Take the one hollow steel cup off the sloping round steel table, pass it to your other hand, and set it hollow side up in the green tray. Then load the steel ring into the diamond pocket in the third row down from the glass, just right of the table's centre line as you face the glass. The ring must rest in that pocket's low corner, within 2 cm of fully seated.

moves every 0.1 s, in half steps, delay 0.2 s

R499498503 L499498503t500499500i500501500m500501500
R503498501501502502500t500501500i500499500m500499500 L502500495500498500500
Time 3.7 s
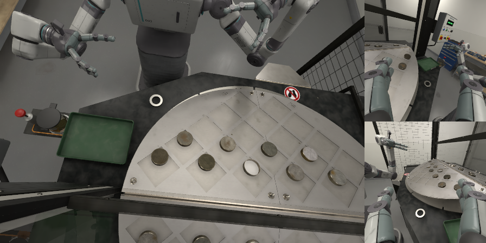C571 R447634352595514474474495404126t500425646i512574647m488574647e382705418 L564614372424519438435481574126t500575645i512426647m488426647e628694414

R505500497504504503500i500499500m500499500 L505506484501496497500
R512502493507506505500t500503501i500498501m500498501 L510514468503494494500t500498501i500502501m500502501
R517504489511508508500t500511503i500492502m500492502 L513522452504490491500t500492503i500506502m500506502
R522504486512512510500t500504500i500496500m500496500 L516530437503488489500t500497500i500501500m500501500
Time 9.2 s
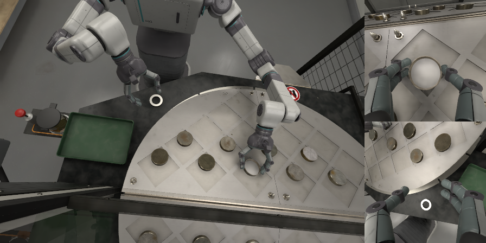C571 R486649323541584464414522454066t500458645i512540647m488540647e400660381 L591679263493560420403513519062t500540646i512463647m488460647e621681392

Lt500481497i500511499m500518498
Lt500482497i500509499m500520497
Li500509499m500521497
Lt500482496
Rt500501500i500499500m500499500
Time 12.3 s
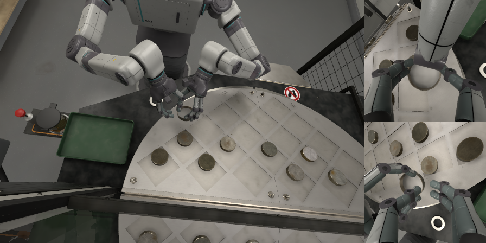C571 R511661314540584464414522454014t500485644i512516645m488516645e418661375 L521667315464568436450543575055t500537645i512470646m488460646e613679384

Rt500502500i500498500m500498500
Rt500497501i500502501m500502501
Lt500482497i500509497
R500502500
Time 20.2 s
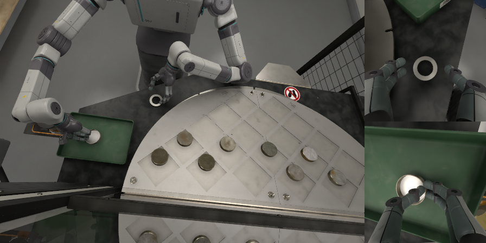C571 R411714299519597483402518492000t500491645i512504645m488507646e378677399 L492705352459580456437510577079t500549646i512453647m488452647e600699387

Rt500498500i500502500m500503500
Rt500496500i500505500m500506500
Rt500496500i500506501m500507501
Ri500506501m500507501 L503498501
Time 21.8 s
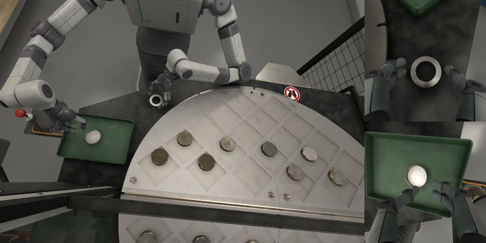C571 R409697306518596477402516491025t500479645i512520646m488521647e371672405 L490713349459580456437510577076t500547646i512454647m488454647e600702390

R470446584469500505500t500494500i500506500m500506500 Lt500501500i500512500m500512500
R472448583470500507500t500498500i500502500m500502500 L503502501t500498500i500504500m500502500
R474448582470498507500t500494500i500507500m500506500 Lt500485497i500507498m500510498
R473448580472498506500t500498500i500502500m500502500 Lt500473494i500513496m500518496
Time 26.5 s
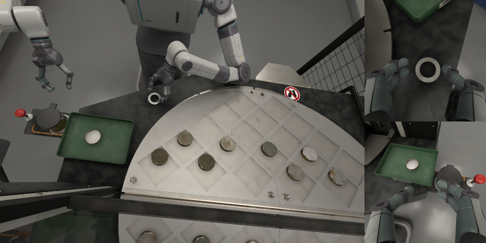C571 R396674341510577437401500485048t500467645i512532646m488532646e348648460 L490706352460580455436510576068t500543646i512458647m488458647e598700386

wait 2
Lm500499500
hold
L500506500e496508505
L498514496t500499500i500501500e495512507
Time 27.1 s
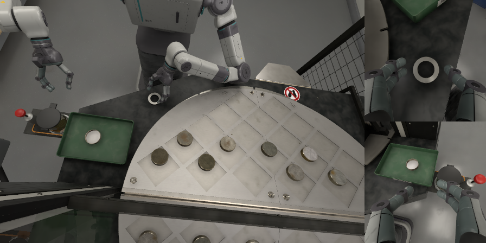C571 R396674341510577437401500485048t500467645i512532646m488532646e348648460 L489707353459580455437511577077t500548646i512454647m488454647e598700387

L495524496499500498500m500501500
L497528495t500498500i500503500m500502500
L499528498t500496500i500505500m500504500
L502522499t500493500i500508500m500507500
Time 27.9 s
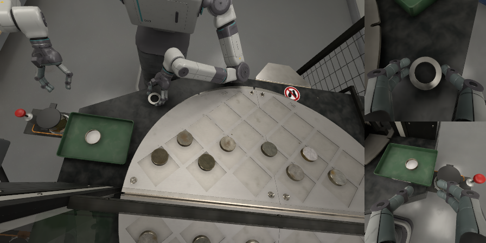C571 R395675341510577437401500485048t500467645i512532646m488532646e348648460 L488715351460580455437512577062t500541646i512464647m488460647e599703389

Lt500483497i500507498m500514498
Lt500472493i500514496m500523496
R504494503 Lt500470492i500516495m500525495
Lt500470491i500515496m500531494
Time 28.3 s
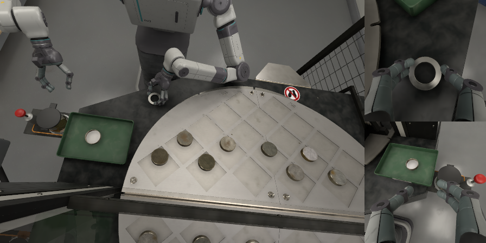C571 R395675341510577437401500485048t500467645i512532646m488532646e348649459 L488715351460579455437511576055t500538645i512473646m488460647e599703390

Lm500535492
Lm500537492
Lt500474492
hold
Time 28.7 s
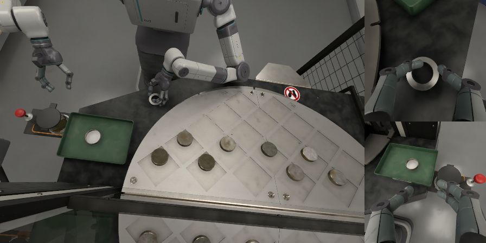C571 R395675341510577437401500485048t500467645i512532646m488532646e348649460 L488715351460580454437512576043t500533645i512489641m488456647e599703390

L505502504
Le503484489
Le512464476
R503496501 Le516450471
L501502502e514450472
Le514452475
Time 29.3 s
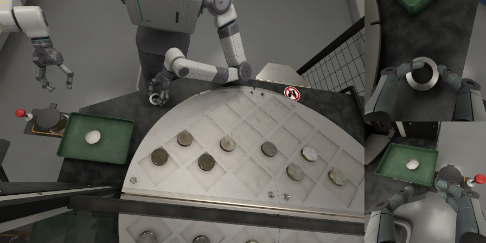C571 R396674341510577437401500485048t500467645i512532646m488532646e348649460 L488715351460579455437512576043t500533645i512490641m488456647e601699387

hold
R504496503
R505496502
hold
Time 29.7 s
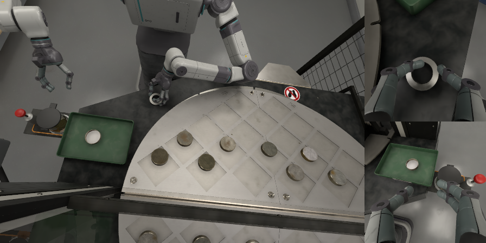C571 R395674341510577437401500485048t500467645i512532646m488532646e348648460 L488715351460580455437512576042t500532645i512490641m488456647e603691383

hold
R501498502 L501498502500500500500
hold
hold
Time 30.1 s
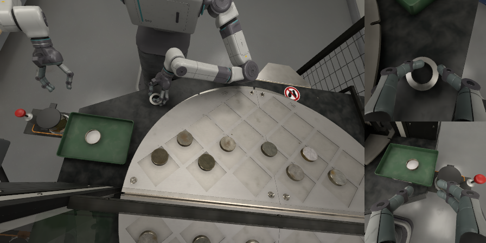C571 R396674341510577437401500485048t500467645i512532646m488532646e348649460 L488715351460580455437512576042t500532645i512490641m488456647e603691382

hold
Lt500476493m500534493
Lt500488497m500518498
Lt500501500m500500501
L503498501i500499500m500499500
Lt500502500i500498500m500499500
Lt500502500i500497500m500499500
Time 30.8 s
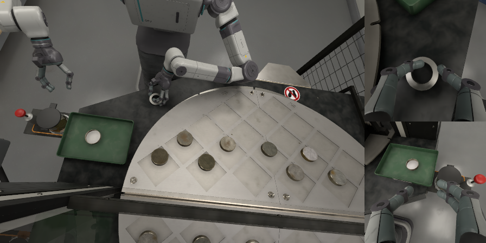C571 R396674341510577437401500485048t500467645i512532646m488532646e348648460 L488715352460580455437512576044t500533645i512490641m488454647e603691382

Lt500503500i500496501m500498500
Lt500507500i500484503m500494500
Lt500508501i500477505m500495500
Lt500508501i500477504m500498500
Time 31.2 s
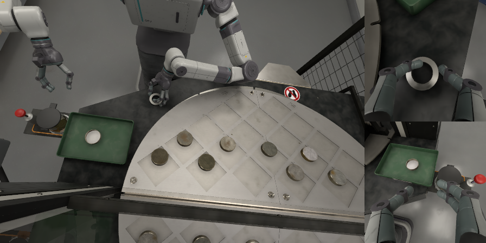C571 R396674341510577437401500485048t500467645i512532646m488532646e348648460 L488715351460580455437512576050t500536645i512487642m488452647e603691382

Lt500507501i500485502m500502500
L505502502i500492501m500504500
L512504501t500504501i500500501m500499500
L513506502503500501500t500494500i500508500m500504499
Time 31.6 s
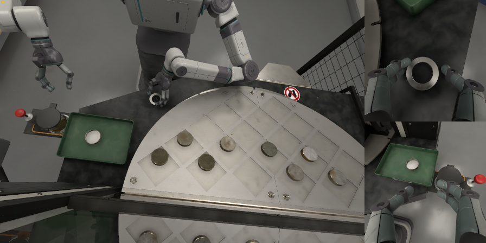C571 R396674341510577437401500485048t500467645i512532646m488532646e348648460 L488715351460580455437512576069t500542645i512463646m488449647e603691382

Lt500489500i500512500m500509500
Lt500488500i500512500m500511500
Lt500488500i500501500m500512500
Lt500499500i500501500m500502500
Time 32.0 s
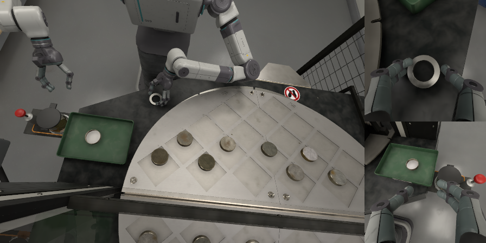C571 R396674341510577437401500485048t500467645i512532646m488532646e348648460 L490715351459580456436510577060t500539646i512468647m488455647e605690384

Lt500487497i500510497m500508499
Lt500477494i500519495m500518498
Lt500468490i500525493m500524496
L503504501499500498500
Lt500469490m500527495
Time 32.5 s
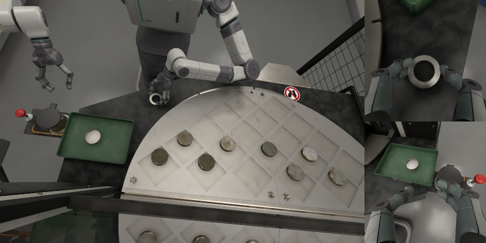C571 R396674341510577437401500485048t500467645i512532646m488532646e348649460 L490715351459580456436510577057t500537646i512468647m488458647e605690384

Lt500475492i500508498m500535494
Lm500538493
hold
L503500501
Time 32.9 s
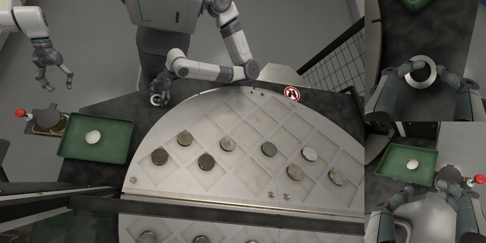C571 R396674341510577437401500485048t500467645i512532646m488532646e348649460 L490715351459580455437511577040t500530644i512492640m488452646e605690384

L503496501
L503486501
L504470503
L504448503498498501500
L504430503496494502500
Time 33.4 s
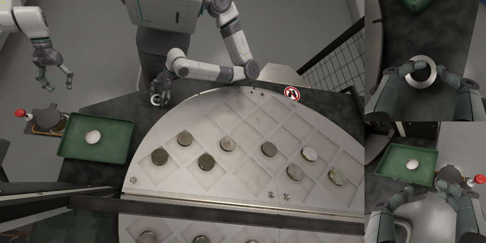C571 R396674341510577437401500485048t500467645i512532646m488532646e348649460 L490714351460580455437511577039t500530644i512494640m488452646e605690383

L511418499496492502500
L523412492496490502500
L540416486496490502500
L557426479495488503500
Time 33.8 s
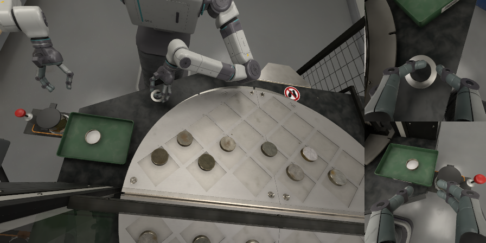C571 R396674341510577437401500485048t500467645i512532646m488532646e348648460 L491700351461579452433512574039t500530644i512494640m488452646e603686380

L572434473495486503500
L582442470494484501500
L587448467494484501500
L590452465495484503500
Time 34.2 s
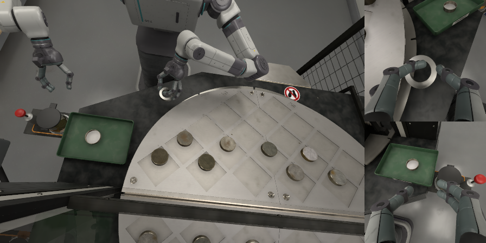C571 R396674341510577437401500485048t500467645i512532646m488532646e348648460 L504686346464576446427512567039t500530644i512494640m488452646e609678380

L592456464495484503500
L592460464493484504500
L597466464492482502500
L597472464494482501500
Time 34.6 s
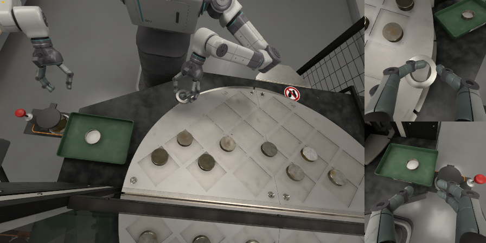C571 R396674341510577437401500485048t500467645i512532646m488532646e348648460 L522676338469573439419514557039t500530644i512494640m488452646e623672390

L596478463495482503500
L597484462493482504500
L600494462493482504500
L600500462492482502500
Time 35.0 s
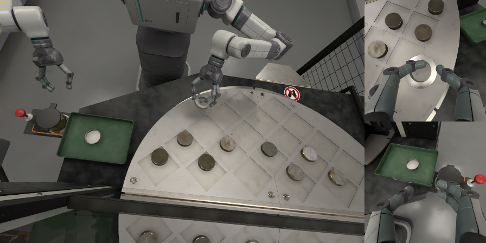C571 R396674341510577437401500485048t500467645i512532646m488532646e348648460 L542671330476570433412514546039t500530644i512494640m488452646e635665404

L598508463492482502500
L594512463492484502500
L596518463495482503500
L594522463495484503500
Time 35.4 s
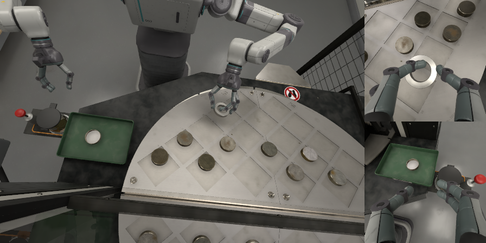C571 R396674341510577437401500485048t500467645i512532646m488532646e348648460 L563673322484566426407515534039t500530644i512494640m488452646e643654421

L590526465495484503500
L584528466495486503500
L571528471496490502500
L557526474497494499500
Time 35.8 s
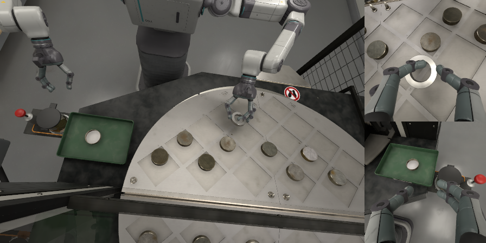C571 R396674341510577437401500485048t500467645i512532646m488532646e348649460 L582678314491563423403514522039t500530644i512494640m488452646e645643433

L542520480
L527516488
L515508494498500501500
hold
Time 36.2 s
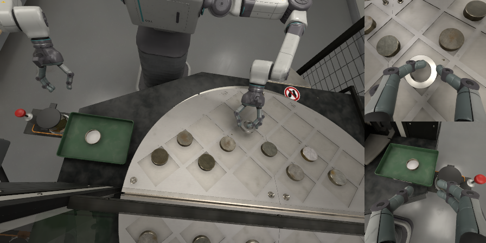C571 R396674341510577437401500485048t500467645i512532646m488532646e348649460 L593684308494562421403514518039t500530644i512494640m488452646e645641435

hold
hold
Lt500477493
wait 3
L496502502
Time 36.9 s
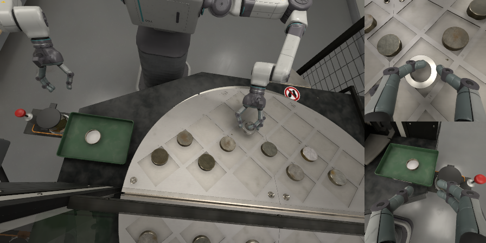C571 R396674341510577437401500485048t500467645i512532646m488532646e348649460 L595685308493561421403513518039t500530644i512494640m488452646e645641435

L496512502
L496522502
L498524501
L497520504
L499512507
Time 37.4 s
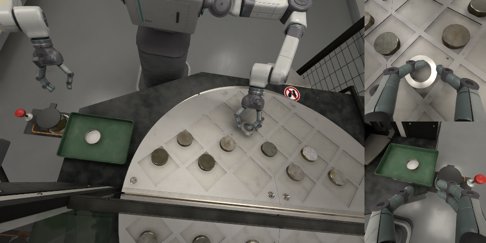C571 R396674341510577437401500485048t500467645i512532646m488532646e348649460 L594687307493561421403513518039t500530644i512494640m488452646e645642435

L500504509
L500500509
hold
L500498504
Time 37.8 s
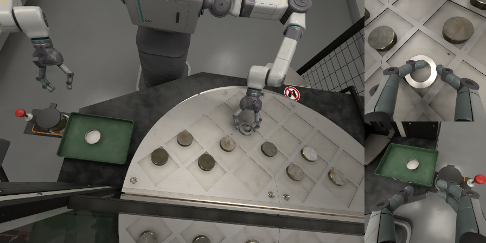C571 R396674341510577437401500485048t500467645i512532646m488532646e348649460 L594691308493561421403513518039t500530644i512494640m488452646e646642435

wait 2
Lt500488497m500519498
Lt500501500m500501500
Li500499500m500499500
Lt500502500i500498500m500499500
Lt500502500i500497500m500499500
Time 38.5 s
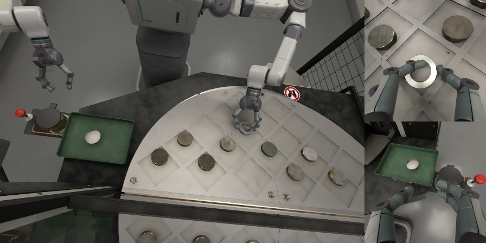C571 R396674341510577437401500485048t500467645i512532646m488532646e348649460 L594691309493561421403513518041t500531645i512494640m488451646e646641435

Lt500503500i500496500m500498500
Lt500503500
Lt500503500
Lt500503500m500501500
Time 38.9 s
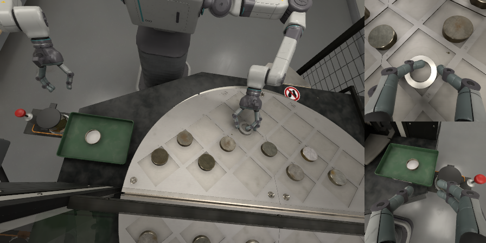C571 R396674341510577437401500485048t500467645i512532646m488532646e348649460 L594691309493561421403513518045t500532644i512491640m488449646e646641435

Lt500503500m500502500
Lt500505500i500499500
L501498502t500506501i500499501m500503501
Lm500503500
hold
Lt500505501
hold
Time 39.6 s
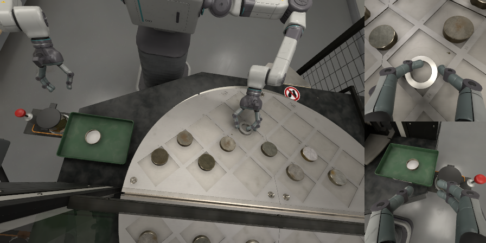C571 R396674341510577437401500485048t500467645i512532646m488532646e348649460 L594691308493561421403513518048t500534644i512489641m488451647e646641435

hold
hold
Lt500505501
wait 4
Lt500506500
hold
Lm500501501
hold
hold
Lt500510501i500490503m500498500
L499500503t500512501i500480504
L502500504t500514501i500475504m500496499
L502500504t500515501i500479503
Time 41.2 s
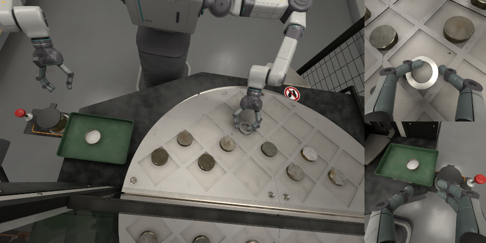C571 R396674341510577437401500485048t500467645i512532646m488532646e348649460 L595691308494561421403513518049t500536644i512487642m488452647e645641435

Lt500515500i500486501
L499502503t500517500i500490501m500498500
L500500504t500519499i500492500m500496500
L499496507502500499500t500518499m500498500
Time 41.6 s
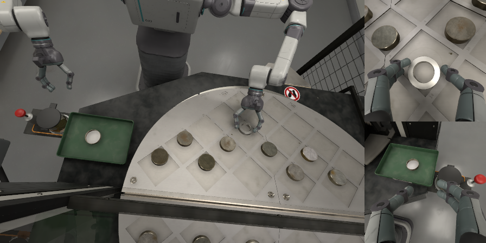C571 R396674341510577437401500485048t500467645i512532646m488532646e348649460 L596691308494561421403513518070t500541645i512461646m488448646e645640436

L496484514t500518498i500496500
L494466523t500517498i500497500m500501500
L500446538t500505499i500496500
L505432556t500493501m500502500e493448556
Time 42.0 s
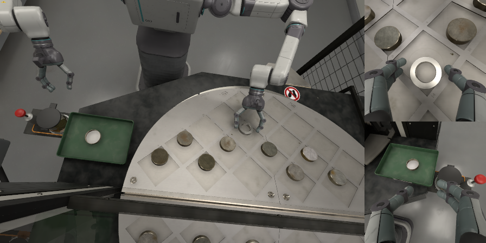C571 R396674341510577437401500485048t500467645i512532646m488532646e348649460 L596690309494561421402513518087t500554645i512454646m488446646e645639436

L504426571t500492501i500496500m500501500
L502424576m500501500
R499498503 L501434570i500497500
L501448554
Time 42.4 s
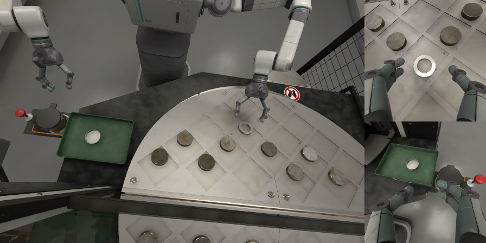C571 R396674341510577437401500485048t500467645i512532646m488532646e348649460 L596677319494561421403513518090t500555645i512450647m488447646e644628448

L502468533
hold
hold
hold
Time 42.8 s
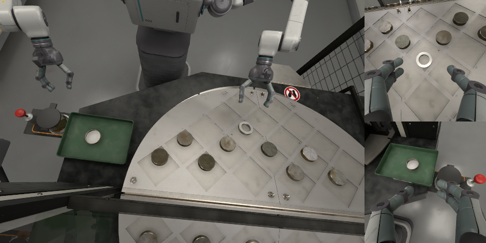C571 R396674341510577437401500485048t500467645i512532646m488532646e348649460 L596667331494561421403514518090t500554645i512448647m488447646e639620461

hold
hold
L502496504
hold
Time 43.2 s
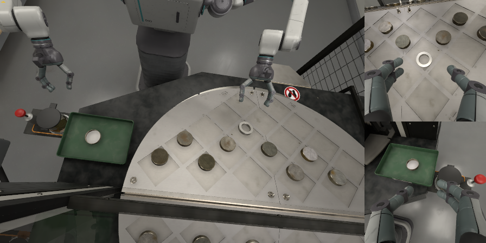C571 R396674341510577437401500485048t500467645i512532646m488532646e348649460 L596667331494561421403513518090t500554645i512447647m488447646e639620462

hold
hold
hold
hold
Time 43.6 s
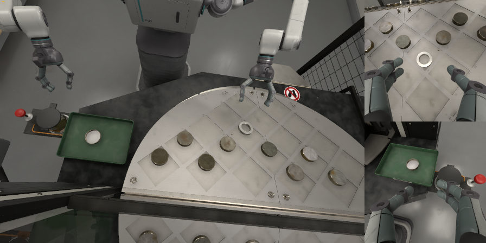C571 R396674341510577437401500485048t500467645i512532646m488532646e348649460 L596666331494561421403513518090t500554645i512447647m488447646e639620462

hold
hold
hold
hold
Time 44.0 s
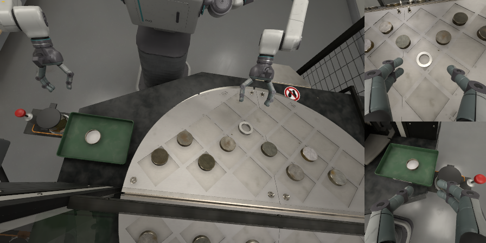C571 R396674341510577437401500485048t500467645i512532646m488532646e348649460 L596666331494561421403513518090t500554645i512447647m488447646e639620462

done
